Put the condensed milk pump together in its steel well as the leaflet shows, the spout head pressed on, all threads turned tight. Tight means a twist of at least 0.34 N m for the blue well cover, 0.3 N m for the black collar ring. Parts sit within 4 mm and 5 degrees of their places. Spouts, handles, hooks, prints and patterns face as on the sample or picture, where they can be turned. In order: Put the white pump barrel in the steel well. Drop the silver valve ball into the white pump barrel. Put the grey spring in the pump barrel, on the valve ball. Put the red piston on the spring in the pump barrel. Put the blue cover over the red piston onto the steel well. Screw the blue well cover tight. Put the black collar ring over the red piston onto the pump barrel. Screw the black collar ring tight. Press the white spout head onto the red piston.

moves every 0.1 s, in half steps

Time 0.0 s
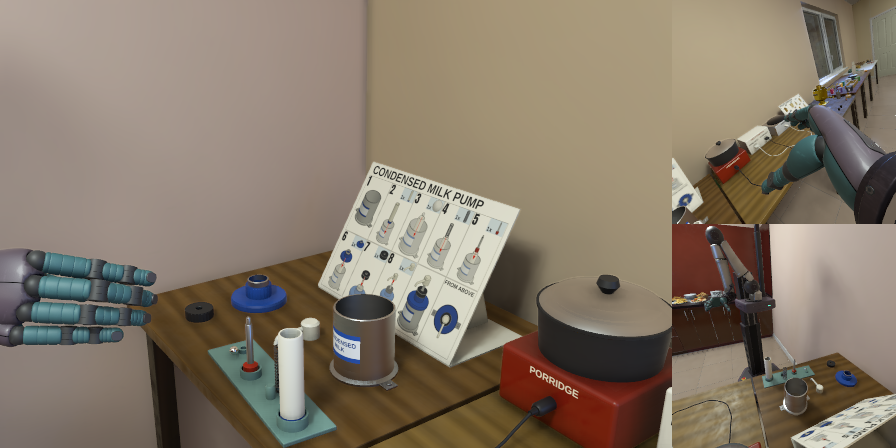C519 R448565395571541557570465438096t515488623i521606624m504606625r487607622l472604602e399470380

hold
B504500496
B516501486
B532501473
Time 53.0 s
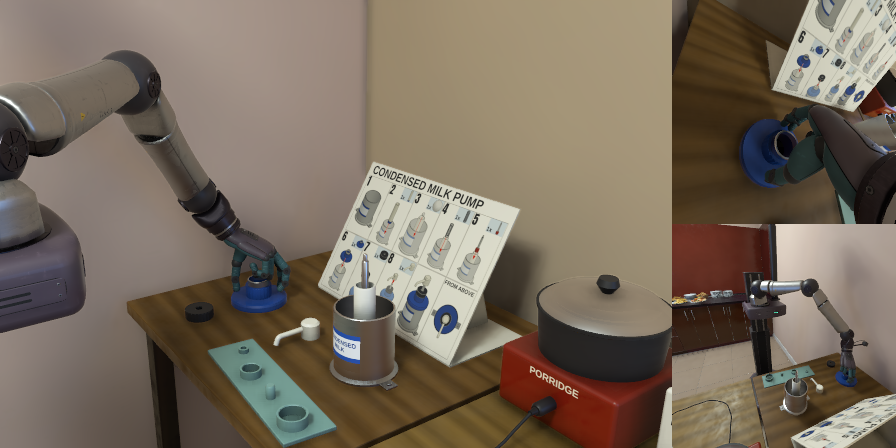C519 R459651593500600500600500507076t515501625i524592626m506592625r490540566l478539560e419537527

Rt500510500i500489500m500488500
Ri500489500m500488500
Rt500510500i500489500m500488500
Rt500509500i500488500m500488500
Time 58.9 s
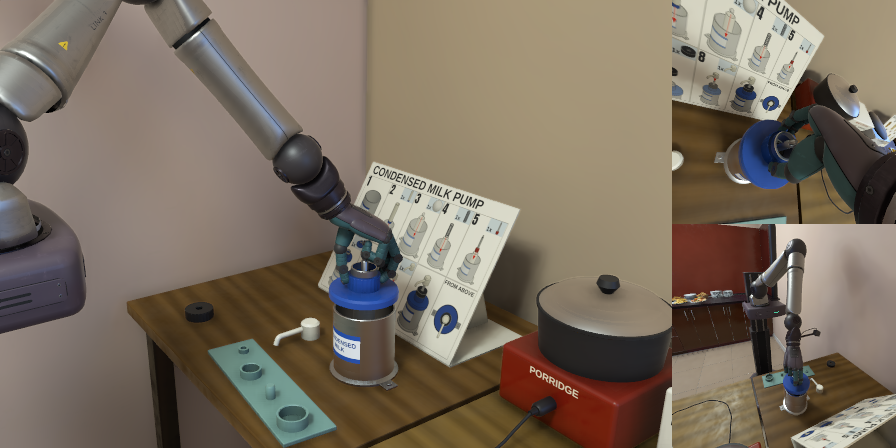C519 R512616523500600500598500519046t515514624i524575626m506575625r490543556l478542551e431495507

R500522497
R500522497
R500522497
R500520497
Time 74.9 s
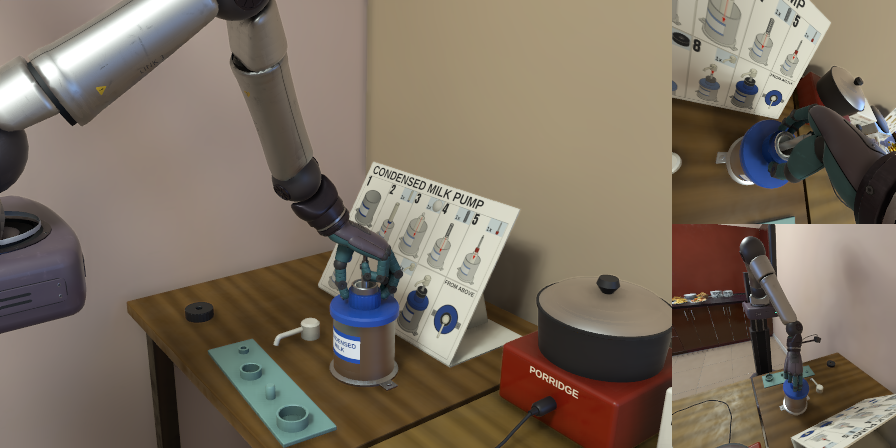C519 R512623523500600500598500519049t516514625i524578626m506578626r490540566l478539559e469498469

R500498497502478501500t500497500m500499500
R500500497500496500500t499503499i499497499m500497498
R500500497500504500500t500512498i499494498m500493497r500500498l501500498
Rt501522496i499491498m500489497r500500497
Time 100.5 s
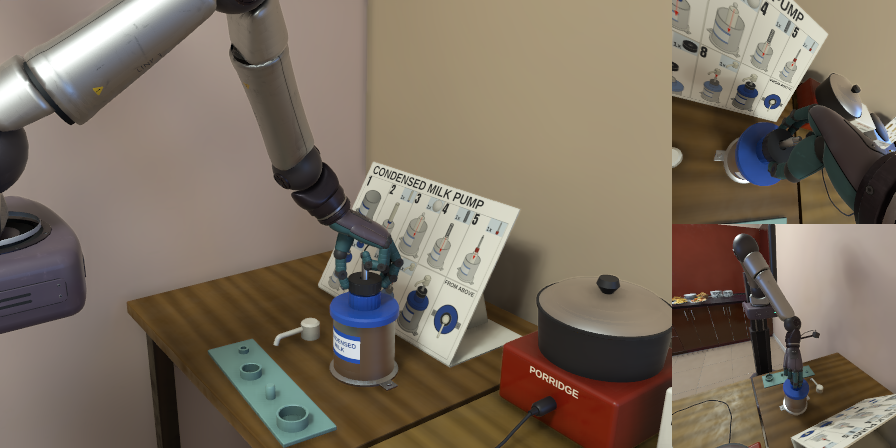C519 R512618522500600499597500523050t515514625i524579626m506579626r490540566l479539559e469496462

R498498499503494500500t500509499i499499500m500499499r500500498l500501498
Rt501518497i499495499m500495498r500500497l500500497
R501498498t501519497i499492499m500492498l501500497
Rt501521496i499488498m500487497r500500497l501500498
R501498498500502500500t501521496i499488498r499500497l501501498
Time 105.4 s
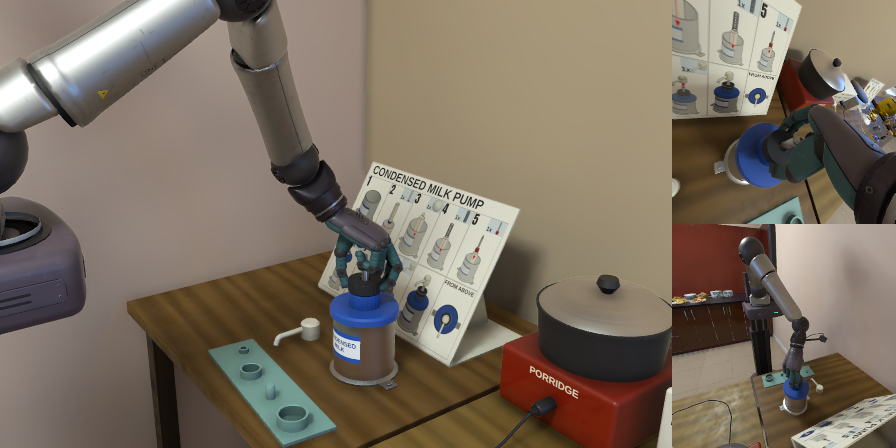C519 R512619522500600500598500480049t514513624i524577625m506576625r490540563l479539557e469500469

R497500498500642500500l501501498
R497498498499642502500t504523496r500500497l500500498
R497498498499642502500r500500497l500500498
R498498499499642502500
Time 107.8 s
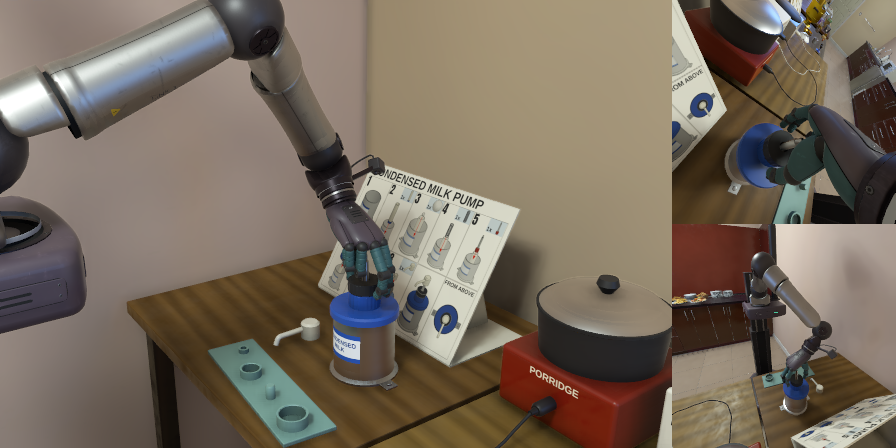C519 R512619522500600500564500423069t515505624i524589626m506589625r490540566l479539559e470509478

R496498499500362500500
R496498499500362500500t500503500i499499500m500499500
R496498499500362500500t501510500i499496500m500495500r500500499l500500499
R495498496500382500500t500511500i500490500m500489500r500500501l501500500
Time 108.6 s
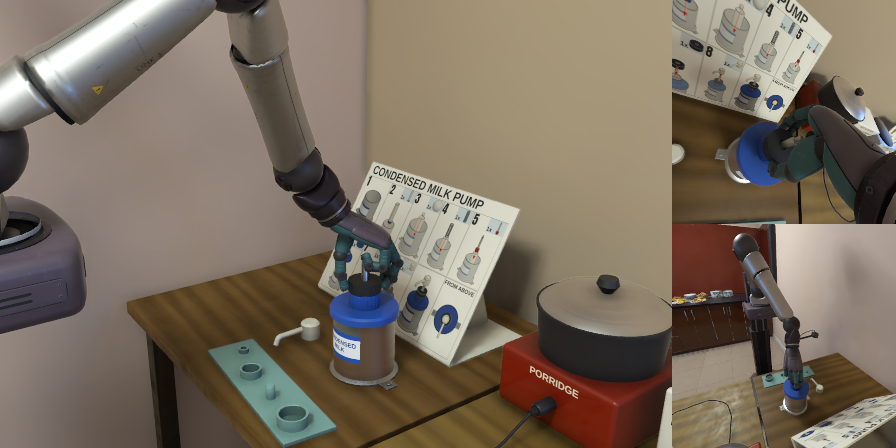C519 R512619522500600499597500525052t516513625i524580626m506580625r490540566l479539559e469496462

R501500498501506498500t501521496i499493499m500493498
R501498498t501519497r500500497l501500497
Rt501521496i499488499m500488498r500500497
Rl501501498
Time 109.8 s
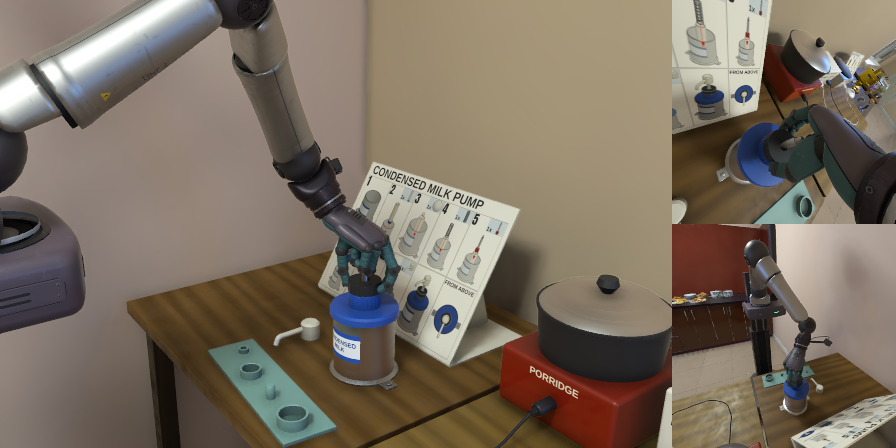C519 R512619523500600501590500457048t515515625i523577625m506578625r490541557l478541552e469502474

R499502494499634502500
R499502494497636500500r500501499
R498502496497636500500
R498502496497630500500
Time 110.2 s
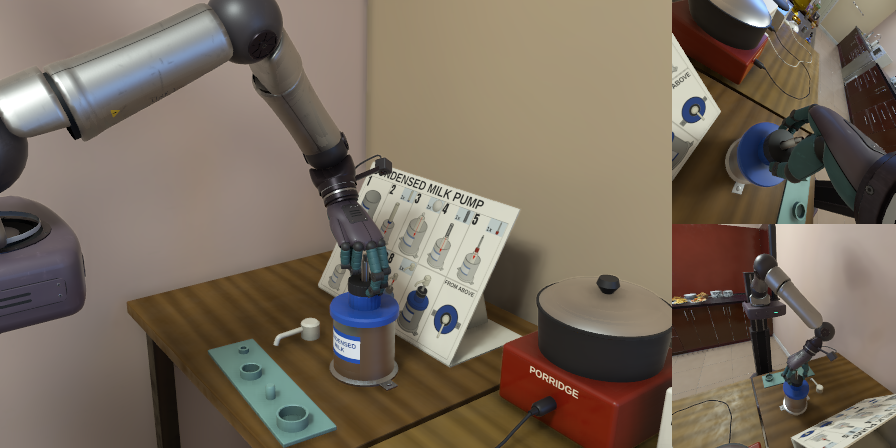C519 R512619523500600500538500407048t514515625i524577625m506578625r490542556l478542551e470514482

R498500496499608502500
R498500493499584502500t506536490r500501500
R499500494500566500500
R499500494500556500500
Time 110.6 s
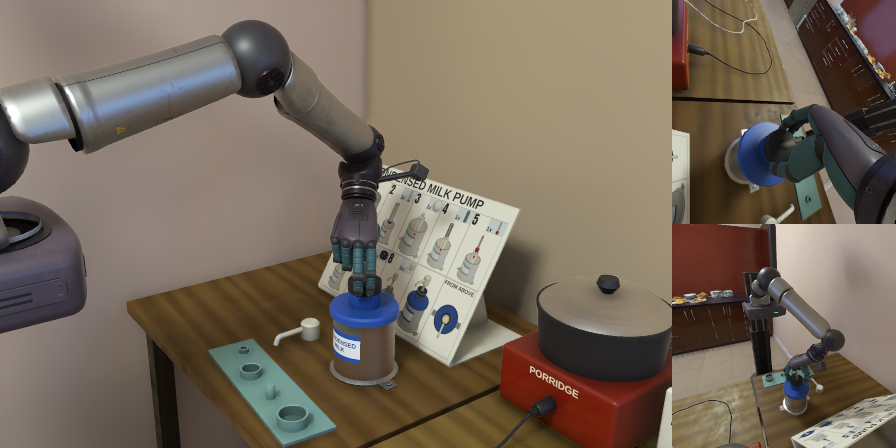C519 R512619523500600500487500401048t514515624i524578625m506578625r490543556l478542551e472524485

R499500494500554500500
R499500494500552500500
R499500494499552502500
R499500494499552502500
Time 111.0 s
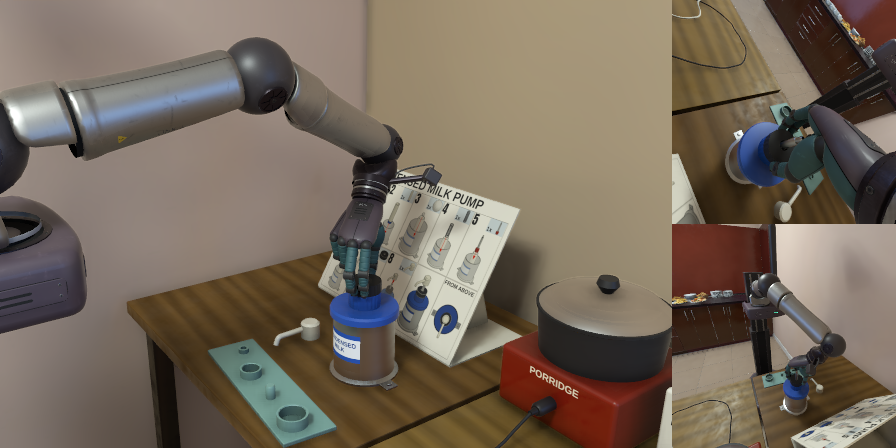C519 R512619523500600500463500407048t513515624i524578625m506579625r490543556l478542551e473530485

R499500494500554500500t508536490i498485497
R498500493500554500500
R496500495500554500500
R496500495500552500500
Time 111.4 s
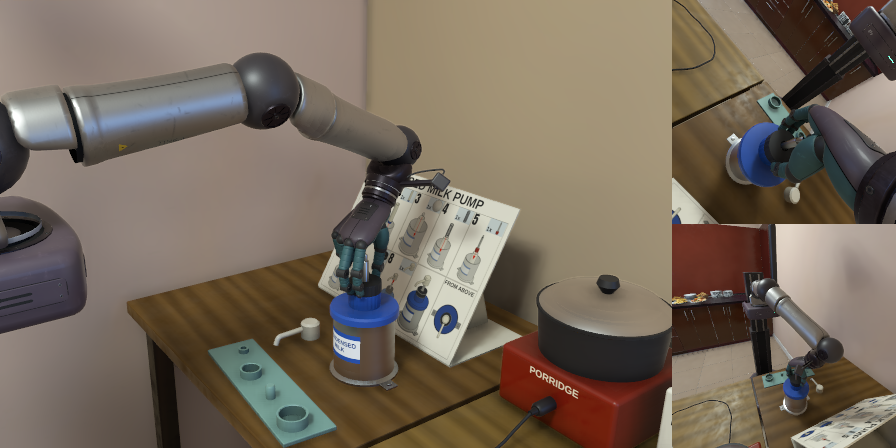C519 R512619522501600500436500423047t511515624i525577625m507579625r490543556l478542551e475534484

R495500496502552501500t512536489m499483495
R495500496502554501500t515536489
R494500498500554503500
R493498500499554502500t518536490i495487498m498482495e514524475
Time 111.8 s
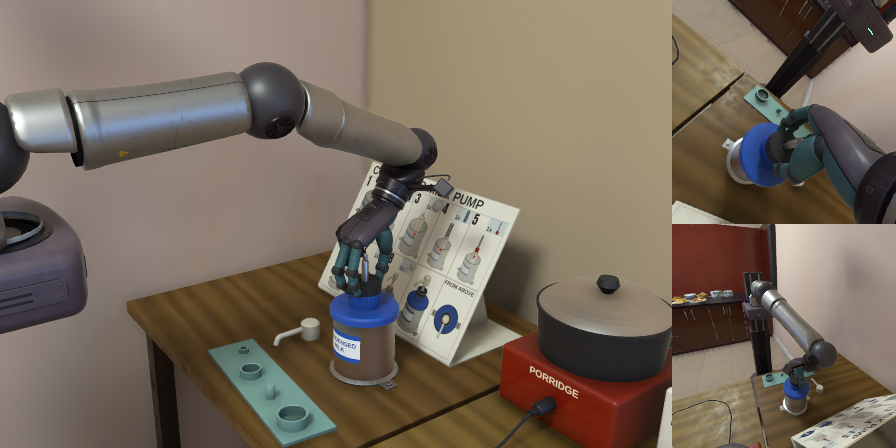C519 R512619522501600500418500443047t507516624i527576625m507580625r490543556l478542551e476537481

R494498501499540502500
R498498496500526500500t521537489i495485497
hold
Rt522537489m499485496
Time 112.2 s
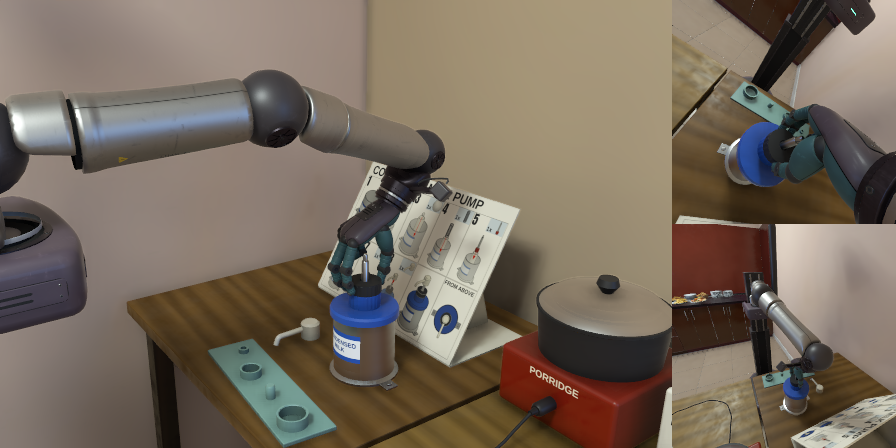C519 R512619523500600500410500456047t511516624i524578625m506578625r490543556l478542551e478539478

hold
Rt512537489
Rt506519497i498492499m500492499
Rt499500500i501500500m501500500
Rt500498500i500502500m500502500
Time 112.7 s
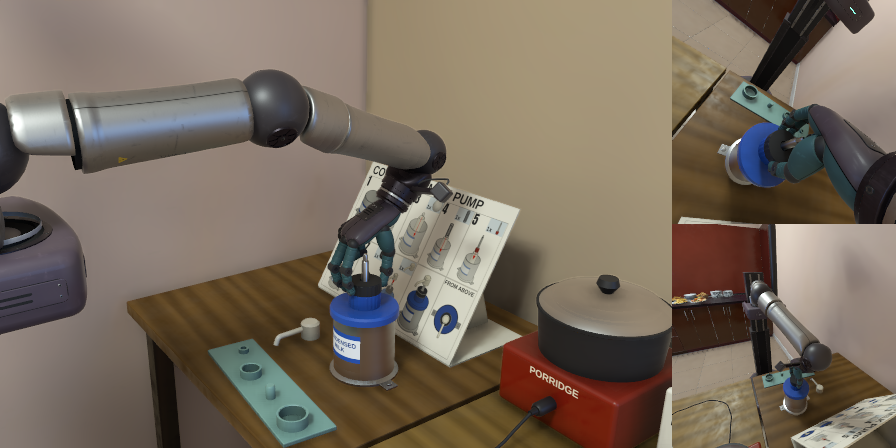C519 R512619522500600500410500457049t516514625i524578625m505579625r490543556l478542551e478539478

Rt501496500i500504500m500504500
Rt501491499i499509500m500508500r500499502l500499501
Rt500493500m501508500r500500504l501497503
Rt499497500i500503500m501503500r500499504l501498505
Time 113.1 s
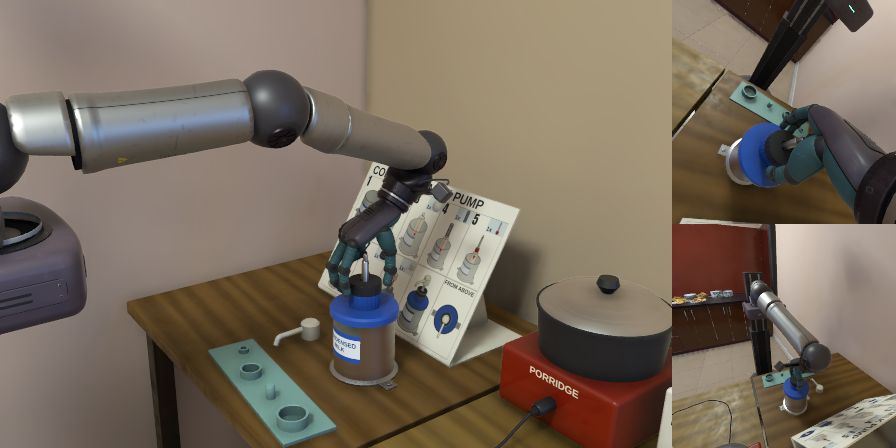C519 R512619522500600500409500458066t516506624i524587625m505587625r490543559l479539553e478539478

Rt499502500i500499500m501499500l500499503
Rr500497504l500500502
Rr500498504l500501503
Rr500499504
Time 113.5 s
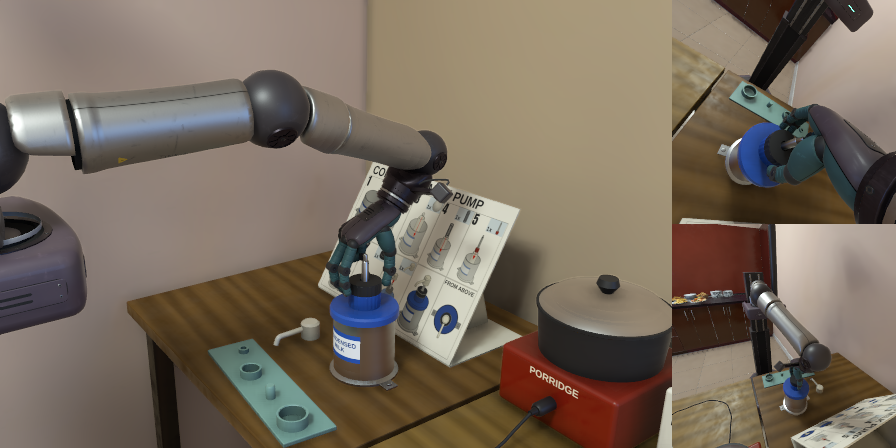C519 R512619522500600500409500458062t515508624i524585625m506585625r490540564l478539557e478539478

Rr500500502l500500503
Rr500500502
hold
R498498499500492500500t500497500i500503500m500503500l501500501
R498498496500454500500
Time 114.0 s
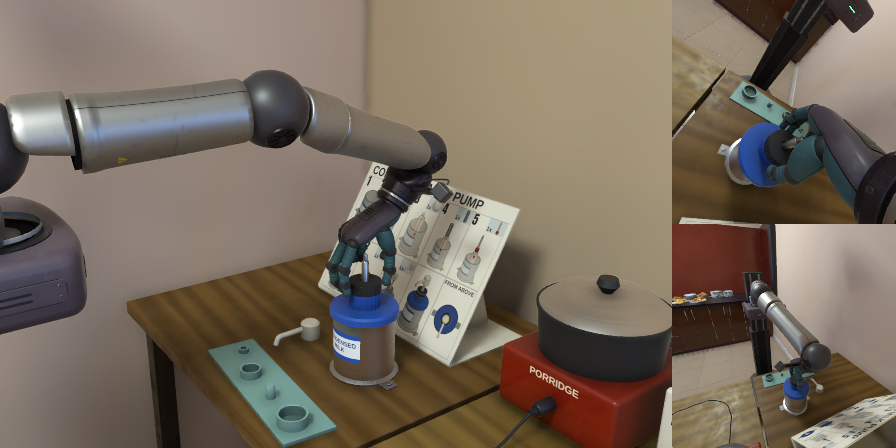C519 R512619522500600500410500456064t515507624i524586626m506587625r490540566l479539559e478539478

R498498496500410500500
R498496499500376500500
R497490500500366500500
R498470499500398500500
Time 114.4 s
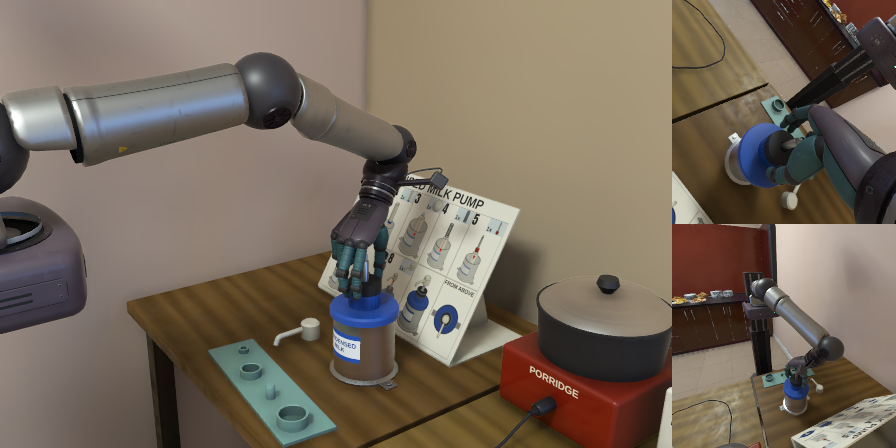C519 R512619522500600500453500412067t515506624i524588625m506588625r490540566l479539560e475534482

R497450498500440500500t500506500i500495500m500495500
R486438495500472500500
R471438495500482500500t500506500m500495500
R439460501500476500500t500504500m500499500
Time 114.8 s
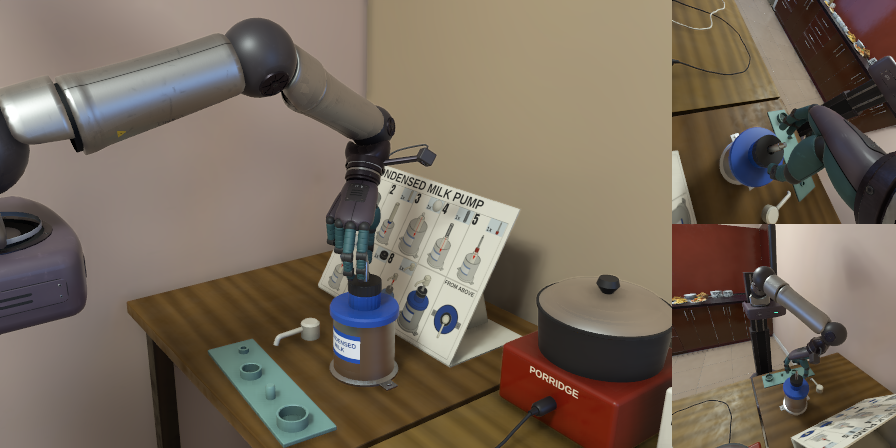C519 R510611522500600500471500404057t515511624i524583625m506583625r490540566l479539560e474523481

R412486510500466500500t500514499i499493500m500494499r500500498l500500498
R397522527500458500500t500506500i500497500m500497500r500500499l500500499
R396546544500452500500t500498500i500499500m500499500r500500501l500500501
R410568562500450500500r500500501l500500501
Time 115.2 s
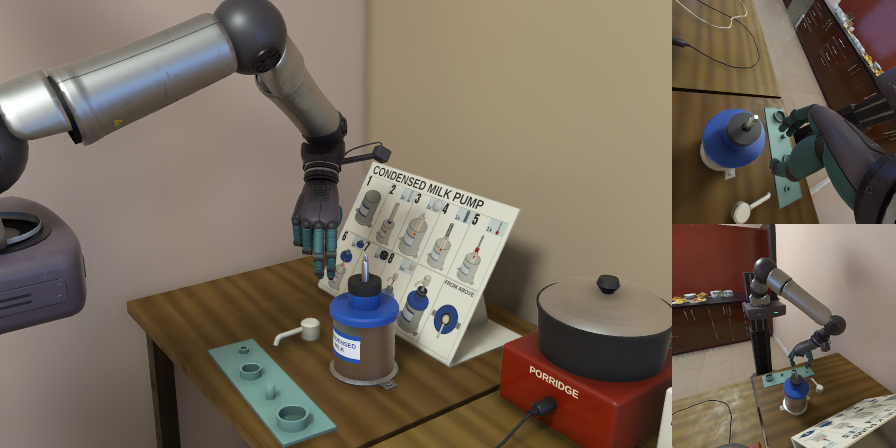C519 R494613527500600500495500400049t515516624i524580626m506580625r490540566l479539559e471516482

R429580577500448500500
R450586588500448500500i500501500
R470588593500448500500
R488584592500452500500
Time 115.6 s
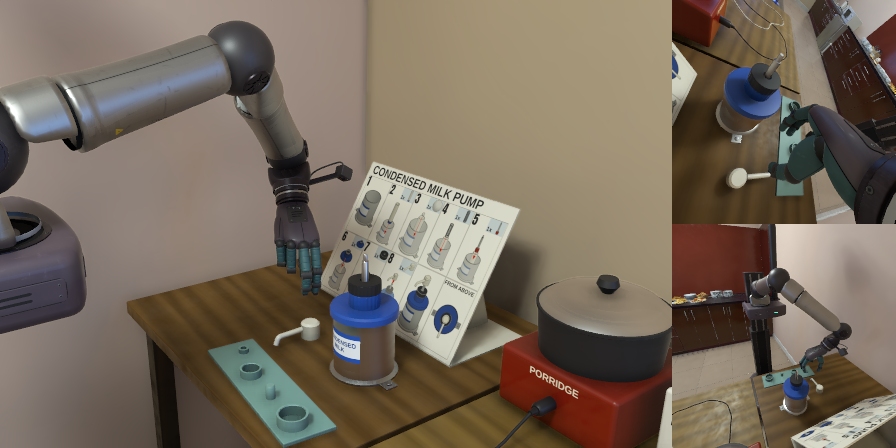C519 R486627541500600500523500403053t515513624i524581626m506581625r490540566l479539559e466524494

R500576583500458500500
R507560563502470501500
R507546543503482500500
R507526523
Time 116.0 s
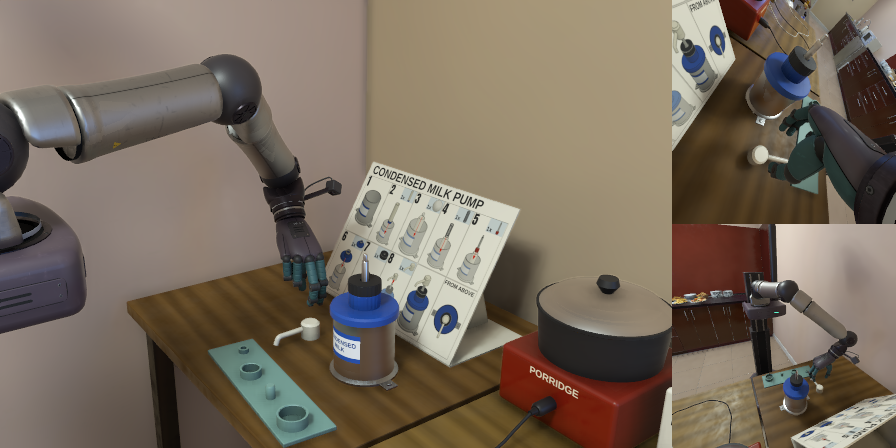C519 R487637551500600500539500408053t515513624i524581626m506581625r490540566l479539559e460536503

R503512510501496498500
hold
hold
hold
R500524497
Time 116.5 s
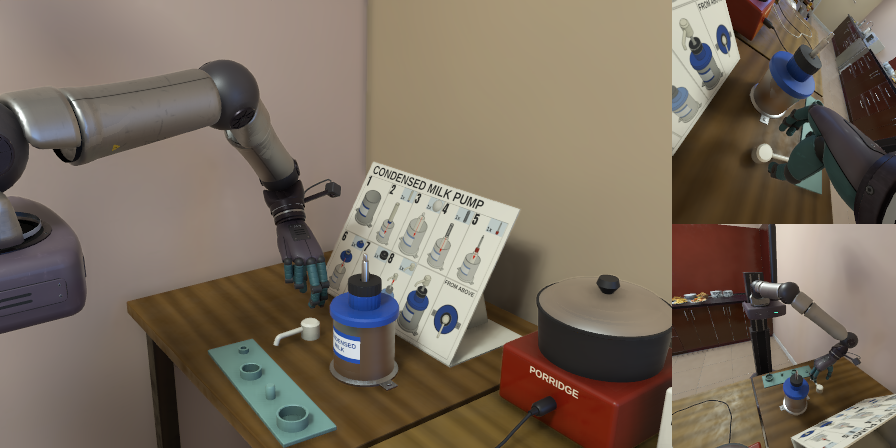C519 R487638552500600500540500408053t515513624i524581626m506581625r490540566l479539559e459538504

R498548499
R498570499
R498574499
R500566497
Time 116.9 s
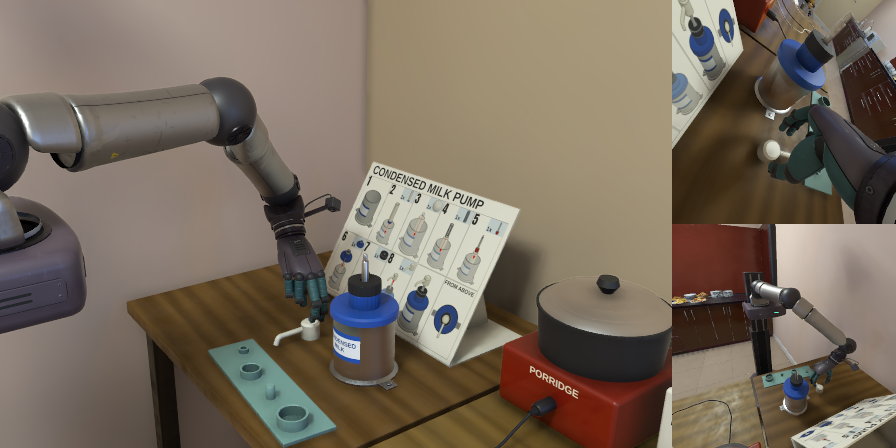C519 R487645553500600500540500408053t515513624i524581626m506581625r490540566l479539559e458546506

R500554497
R500534497
hold
hold
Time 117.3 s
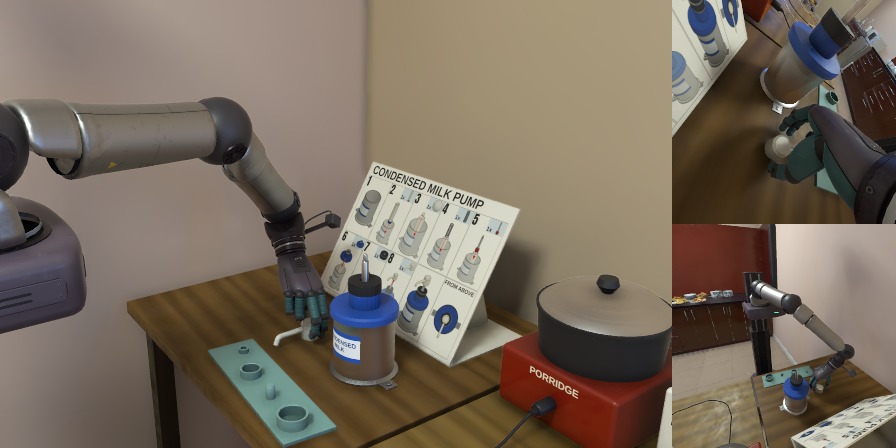C519 R487654553500600500540500408053t515513624i524581626m506581625r490540566l479539559e456552507

Rt500506500i500494500m500494500
Rt500512500i500488500m500488500
Rt500512500i500488500m500488500
Rt500511500i500487500m500488500
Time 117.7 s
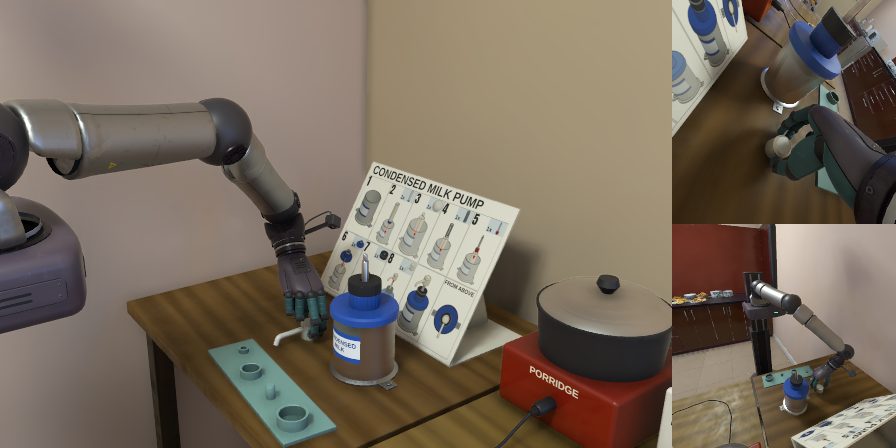C519 R487654553500600500540500408034t515522624i524571626m506571625r490540566l479539559e456552507

Rt500509500i500494500m500495500
Rt500505499i500496499m500498499
Rt502522493i498490496m500491496r500500498l500500498
Rt504537485i497482493m500483492r500500497
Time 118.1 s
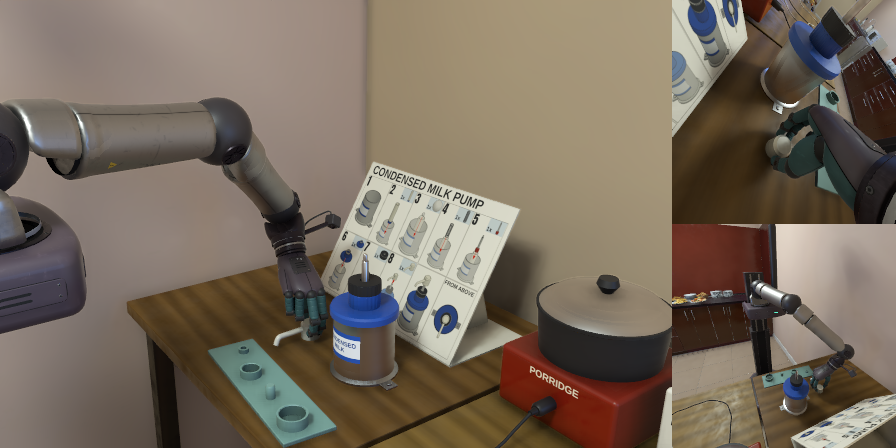C519 R487654553500600500540500408029t515524624i524568626m506568625r490540566l479539559e456552507

Rt505540482i497479493m499481492r500500497l501500497
Rt505540482i497476492m499479491r500500497
Rr500500497l501501498
Rr500500497l501500498
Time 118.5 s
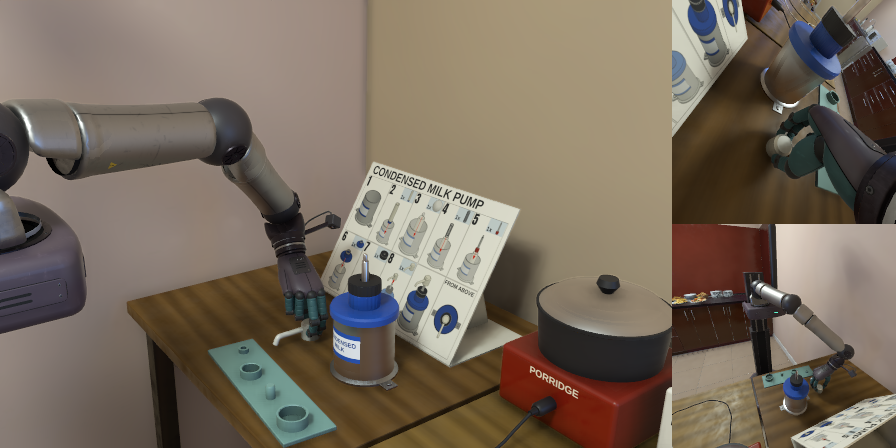C519 R487654553500600500540500408027t515526624i524568626m505568625r490540562l479540556e456552507

Rr500500497l500500498
hold
Rr500501497l500500498
R500486497
R501464496
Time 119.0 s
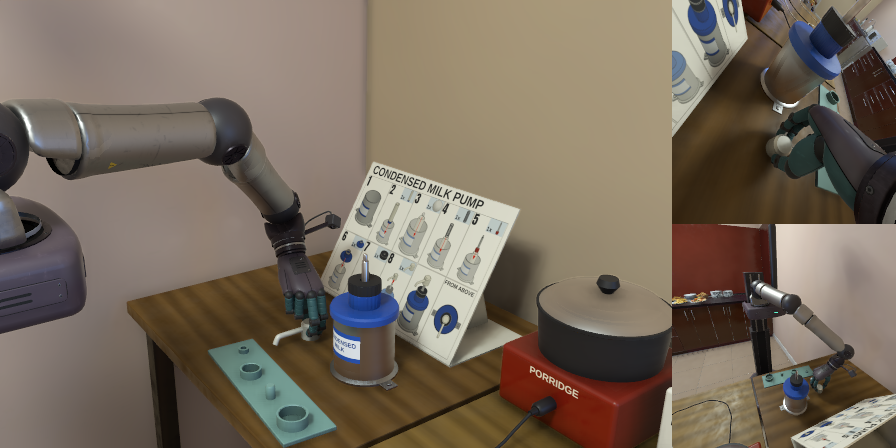C519 R487654553500600500540500408027t515526624i524568626m505567625r491540558l479540553e456552507

R506432489r499501499l500501499
R514402478
R523382467500502500500e531394466
R531374456r500501499l500501499
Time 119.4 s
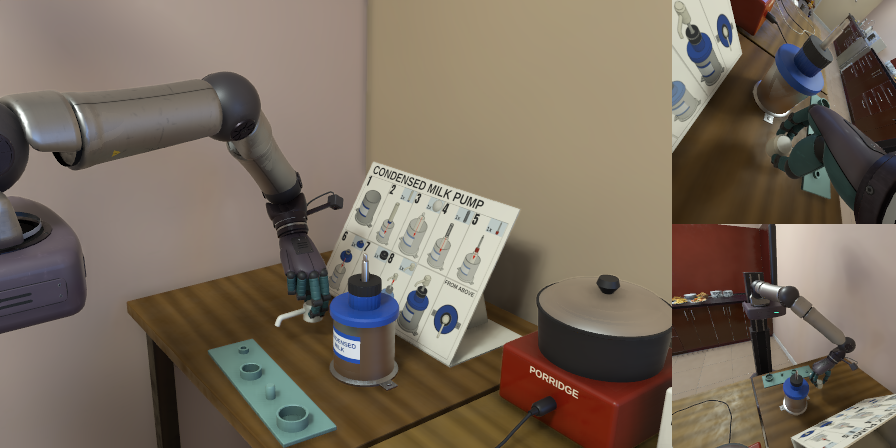C519 R489641551500600500540500408027t515526624i524568626m505567625r490541557l478541552e460540503

R537372448
R542372444499504502500
R545374441
R546376440
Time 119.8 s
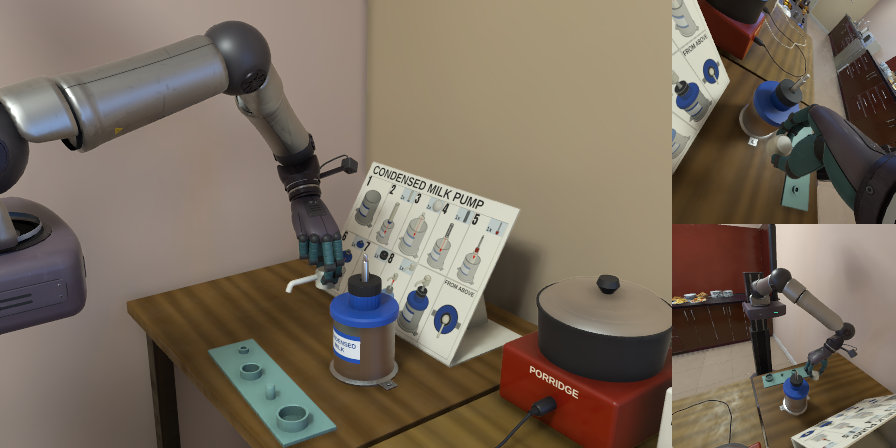C519 R496621542500600500538500407027t515526624i524568626m505567625r490542556l478541551e465523494

R546378437500502500500
R550380435
R551386433500504500500
R551396433
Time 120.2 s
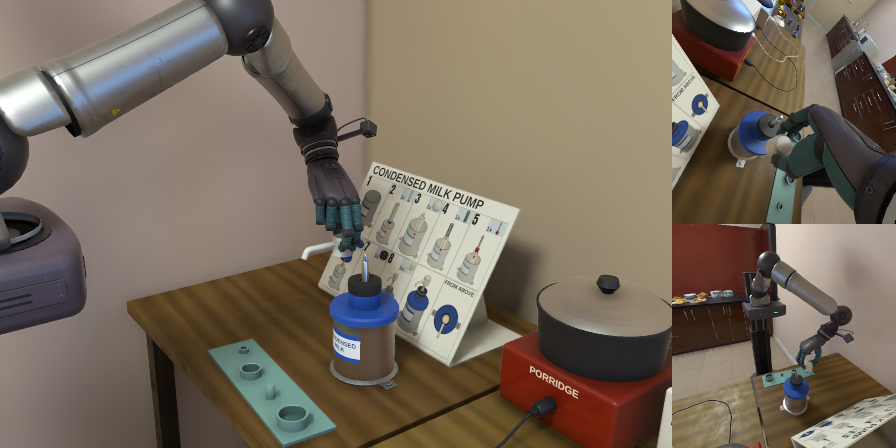C519 R502604534500600500537500407027t515526624i524568626m505567625r490542556l478541551e467509483

R545416438
R538442446
R529472459
R518500473
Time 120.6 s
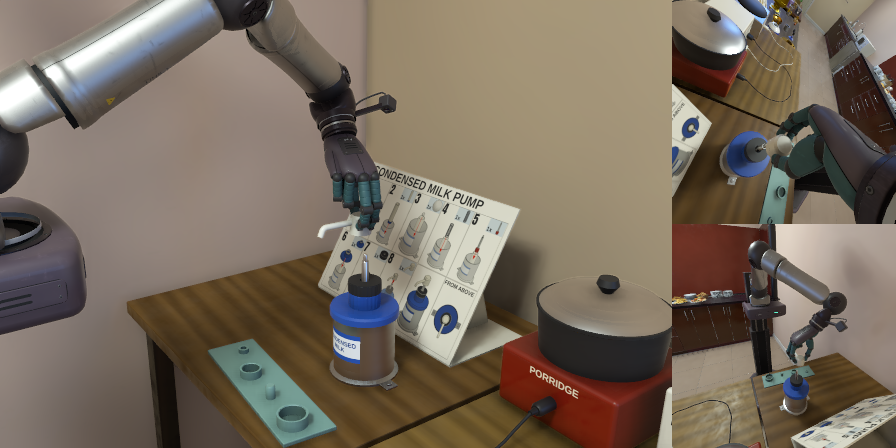C519 R510592525500600500536500407027t515526624i524568626m505567625r490542556l478541551e467501475

R509514484
hold
hold
hold
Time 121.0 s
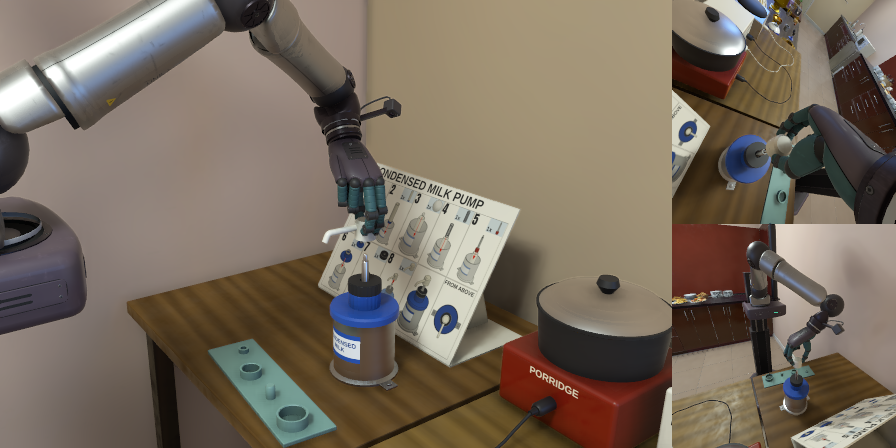C519 R511593523500600500536500407027t515526624i524568626m505567625r490542556l478541551e468502475

hold
hold
R500504497
R500508497
R498510496
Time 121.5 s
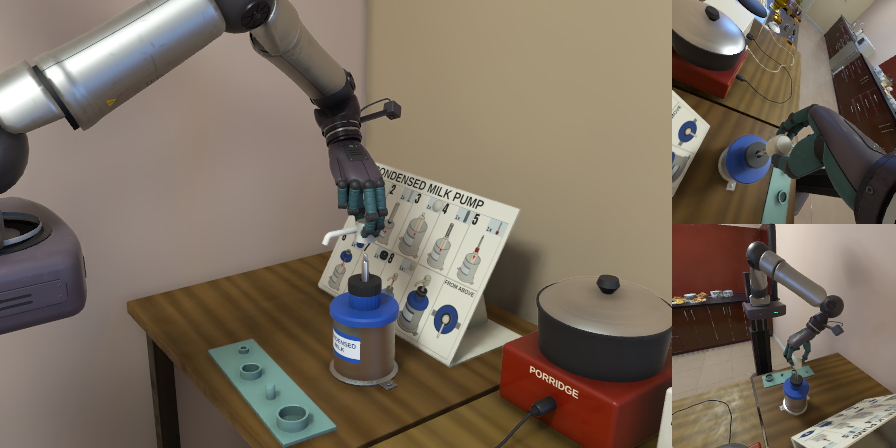C519 R512594522500600500536500407027t515526624i524568626m505567625r490542556l478541551e468502475

R498512496
R497512498
R498512499
R498512499
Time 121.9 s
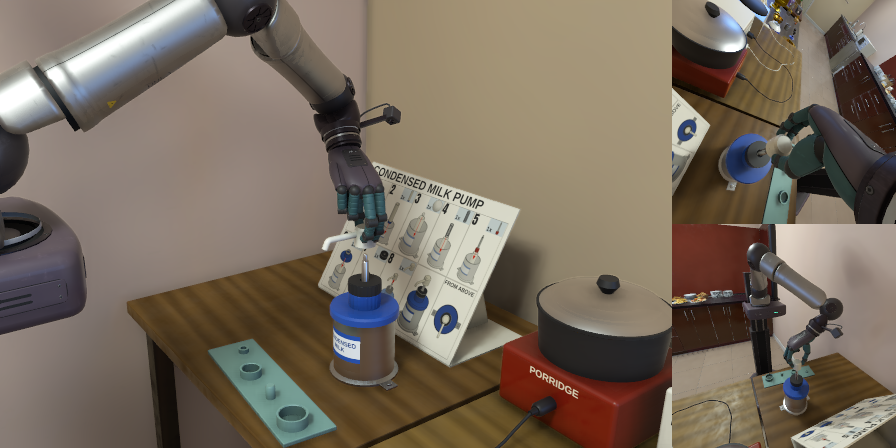C519 R511596522500600500536500407027t515526624i524568626m505567625r490542556l478541551e469503475

R500512497
R500514497
R500514497
R498514499
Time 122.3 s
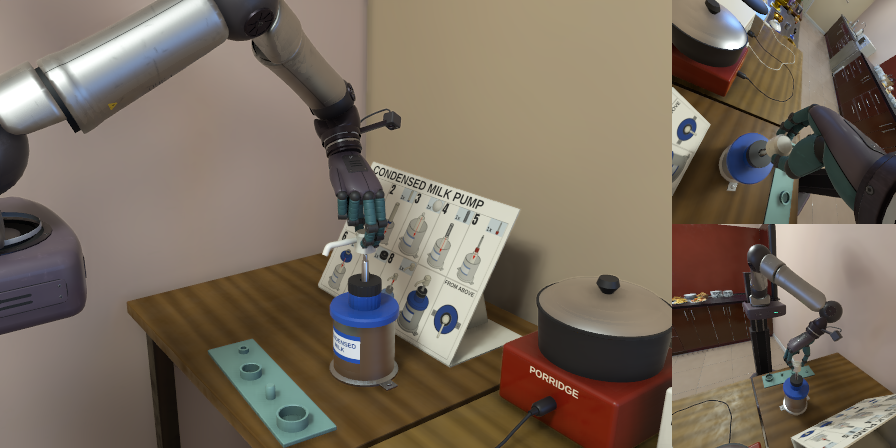C519 R511599522500600500536500407027t515526624i524568626m505567625r490542556l478541551e469505475

R498512499
R498512499
R500512497
R500512497t504540481r500501499
